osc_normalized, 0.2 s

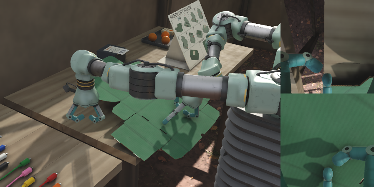R 454 -24 779, 47 7 -88, -2 -100 -9, 84, tips 0 -112 126, 17 9 108, -16 10 107. L 655 296 828, 0 0 -100, 53 -85 0, 84, tips 0 112 126, 16 -9 108, -16 -10 109. Base. Camera -67 1107 1539, 46 -75 -48, -84 -55 5

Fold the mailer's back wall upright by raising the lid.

[0.000, 0.000, 0.000, 0.000, 0.000, 0.000, -0.18, 0.000, 0.000, 0.000, 0.000, 0.000, 0.000, 0.000, 0.000, 0.000, 0.054, -0.147, -0.075, -0.162, -0.096, -0.088, -0.18, 0.000, 0.000, 0.000, 0.000, 0.000, 0.000, 0.000, 0.000, 0.000, 0.000, 0.000, 0.000]
